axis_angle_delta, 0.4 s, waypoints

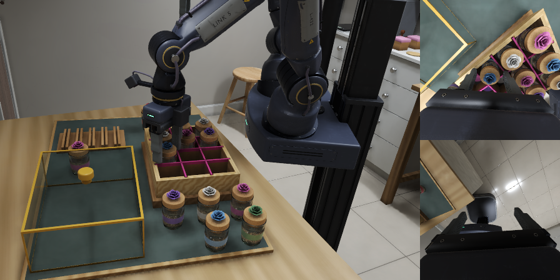R 414 -164 1124, 0 0 -100, 0 -100 0, 110. L 375 437 949, 0 0 -100, -46 -89 0, 60. Base. Camera 266 1158 1384, 2 -87 -48, -100 -6 7

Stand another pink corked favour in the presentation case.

right position: 0.0 0.0 0.0; rotation: 0.43 -0.90 0.02 0.1
left position: 2.6 0.0 5.3; rotation: -0.26 0.53 -0.81 0.5
base: 0.0 0.0 0.0
